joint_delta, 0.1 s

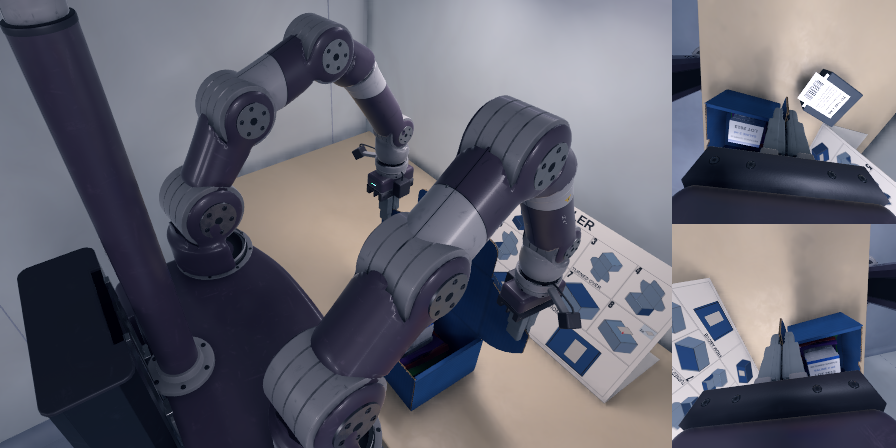R joints -6 48 -5 107 0 29 -79, 478 -146 232, 0 0 -100, -100 10 0, 6. L joints 7 33 27 87 0 33 -91, 477 241 230, 0 0 -100, 99 10 0, 7. Torso joints 906. Base. Camera -62 -437 951, 38 65 -66, 85 -53 -3

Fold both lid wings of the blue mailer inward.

R498489507517503489560498 L500484509519500488560501
